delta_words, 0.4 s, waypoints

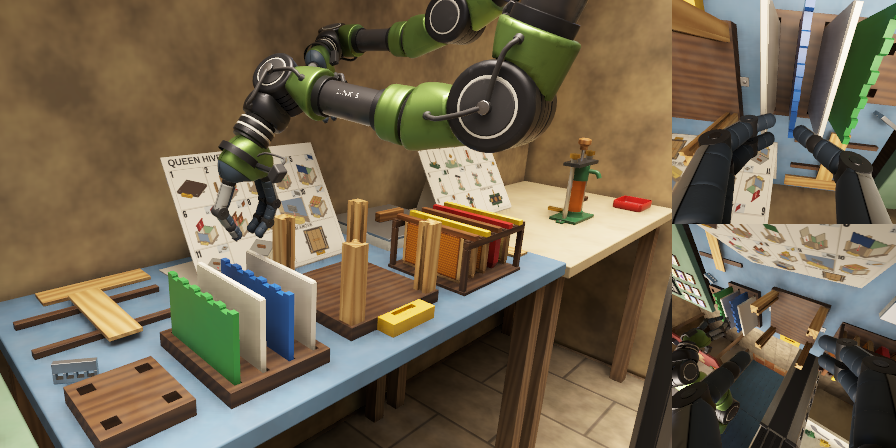R -34 86 1195, 3 82 -57, 49 48 72, 75, tips 0 -46 146, 12 46 147, -12 46 147. L -137 256 793, -3 99 11, -73 6 -68, 19, tips 0 19 145, 12 -17 147, -12 -17 147. Base. Camera 455, 1 29 96, 100 -3 0

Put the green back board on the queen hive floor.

R right 0 open 1t500500500i500501500m500501500 L left 53 down 30 near 104 tipnear 4 tipright 4t500500500i500500499m500500499 B500500500
